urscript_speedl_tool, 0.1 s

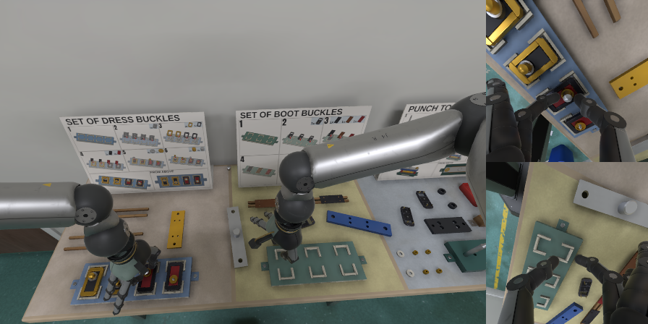R 101 636 246, -1 100 1, -50 -1 86, 24, tips 0 -22 145, 23 102 129, 0 20 146, -23 98 133. L -266 672 193, 0 100 1, 60 0 80, 21, tips 0 20 145, 23 -97 134, 0 -19 146, -23 -99 132. Base. Head -3 49. Camera 717, 0 75 66, 100 0 0

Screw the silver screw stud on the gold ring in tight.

speedl(in_tool([0.000, 0.000, 0.000, 0.00, 0.00, 0.00]), a=5) # right
rq_move(206) # right
set_thumb([0.000, 0.000, 0.000]) # right
set_index([0.000, 0.000, 0.000]) # right
set_middle([0.000, 0.000, 0.000]) # right
set_ring([0.000, 0.000, 0.000]) # right
speedl(in_tool([0.000, 0.000, 0.000, -0.02, 0.04, -2.10]), a=5) # left
rq_move(212) # left
set_thumb([0.000, 0.000, 0.000]) # left
set_index([0.000, -0.012, -0.001]) # left
set_middle([0.000, 0.000, 0.000]) # left
set_ring([0.000, 0.000, 0.000]) # left
set_base([0.000, 0.000, 0.00])
set_head([0.00, 0.00])
